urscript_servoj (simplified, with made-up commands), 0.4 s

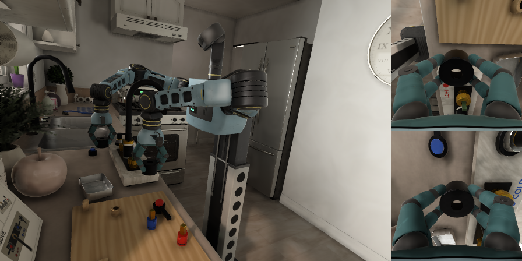R joints 110 36 -120 91 -73 73 51, 513 -179 94, -1 0 -100, -100 6 1, 33, tips 19 -24 130, 19 25 131, -19 27 131, -19 -26 131. L joints 110 49 -113 117 -82 76 61, 421 169 104, 1 -1 -100, 100 -6 1, 37, tips 19 26 130, 19 -27 131, -19 -26 130, -19 24 130. Torso joints 754. Base. Camera 677 818 412, -54 -81 -24, -84 53 9
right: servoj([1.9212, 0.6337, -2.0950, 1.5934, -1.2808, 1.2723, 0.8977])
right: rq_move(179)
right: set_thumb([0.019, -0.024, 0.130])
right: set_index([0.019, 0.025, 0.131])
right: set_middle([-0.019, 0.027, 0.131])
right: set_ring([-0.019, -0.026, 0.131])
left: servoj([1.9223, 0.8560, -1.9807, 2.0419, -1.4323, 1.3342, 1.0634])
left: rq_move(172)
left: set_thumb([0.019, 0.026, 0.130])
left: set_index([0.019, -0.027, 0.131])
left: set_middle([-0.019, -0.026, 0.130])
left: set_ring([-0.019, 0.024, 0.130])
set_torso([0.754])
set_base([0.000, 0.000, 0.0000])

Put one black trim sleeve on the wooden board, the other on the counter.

right: servoj([1.7668, 0.5479, -2.1150, 1.3844, -1.3152, 1.1755, 0.7993])
right: rq_move(213)
right: set_thumb([0.019, -0.011, 0.127])
right: set_index([0.019, 0.002, 0.123])
right: set_middle([-0.019, 0.003, 0.123])
right: set_ring([-0.019, -0.002, 0.122])
left: servoj([1.8619, 1.0140, -2.1121, 2.0676, -1.5776, 1.2396, 0.9537])
left: rq_move(205)
left: set_thumb([0.018, 0.011, 0.126])
left: set_index([0.019, -0.003, 0.122])
left: set_middle([-0.019, -0.003, 0.122])
left: set_ring([-0.019, 0.001, 0.122])
